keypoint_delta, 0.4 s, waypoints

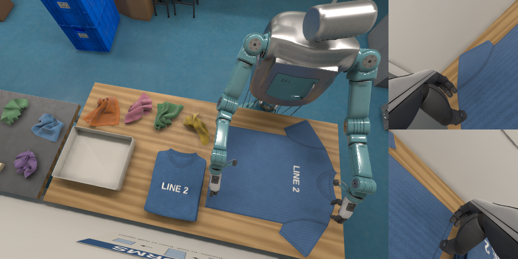R 97 1135 130, 0 100 0, -20 0 -98, 44, tips 15 17 125, 21 76 125, 4 77 125. L 689 1134 10, 0 100 0, 20 0 98, 44, tips 15 -17 125, 21 -76 125, 4 -77 125. Base. Camera 1982, -1 93 37, 100 1 0

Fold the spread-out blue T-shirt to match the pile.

R500530500501500504499499495t500500500i500500500m500501500 L499530500502500505500499496t500500500i500500500m500501500 B500500500
